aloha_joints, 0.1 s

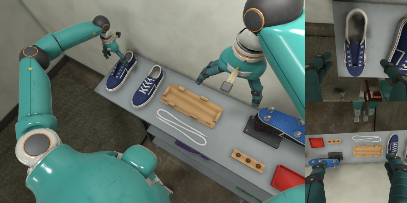R joints 117 55 -62 84 116 -115 -25, 419 -133 1262, 0 0 -100, 0 100 0, 126, tips 0 -75 146, 12 74 147, -12 74 147. L joints 83 73 -85 71 -78 77 -77, 521 439 921, -1 -1 -100, -1 -100 1, 109, tips 0 64 145, 12 -63 147, -12 -63 147. Torso joints 485. Base. Camera 144 -131 1693, 31 31 -90, 54 -84 -10
[1.449, 1.271, -1.491, 1.234, -1.356, 1.343, -1.340, 0.87, 0.000, 0.064, 0.145, 0.012, -0.063, 0.147, -0.012, -0.063, 0.147, 2.048, 0.953, -1.088, 1.474, 2.024, -2.007, -0.445, 1.00, 0.000, -0.075, 0.146, 0.012, 0.074, 0.147, -0.012, 0.074, 0.147, 0.485, 0.000, 0.000, 0.000]

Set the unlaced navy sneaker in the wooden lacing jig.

[1.426, 1.261, -1.493, 1.226, -1.364, 1.315, -1.343, 0.87, 0.000, 0.064, 0.145, 0.012, -0.063, 0.147, -0.012, -0.063, 0.147, 2.048, 0.953, -1.088, 1.474, 2.024, -2.008, -0.445, 1.00, 0.000, -0.075, 0.146, 0.012, 0.074, 0.147, -0.012, 0.074, 0.147, 0.485, 0.000, 0.000, 0.000]
